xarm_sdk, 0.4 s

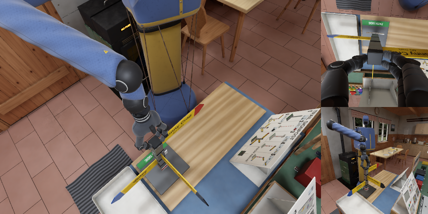R 811 -295 1157, 13 7 -99, -42 91 0, 37, tips 0 -29 175, 15 30 178, -15 30 178. Base. Camera 1137 -294 1922, -52 8 -85, 30 95 -10
arm.set_servo_cartesian([810.5, -295.3, 1156.9, 179.8, 8.6, -154.9])
arm.set_gripper_position(204)
arm.move_thumb(0.0, -29.1, 175.5)
arm.move_index(15.2, 30.2, 177.7)
arm.move_middle(-15.2, 29.7, 178.0)
base.move(0.0, 0.0, 0.0)

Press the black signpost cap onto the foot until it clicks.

arm.set_servo_cartesian([810.2, -295.4, 1155.7, 179.9, 8.6, -155.0])
arm.set_gripper_position(222)
arm.move_thumb(0.0, -31.8, 175.7)
arm.move_index(15.2, 32.3, 177.8)
arm.move_middle(-15.2, 31.8, 178.1)
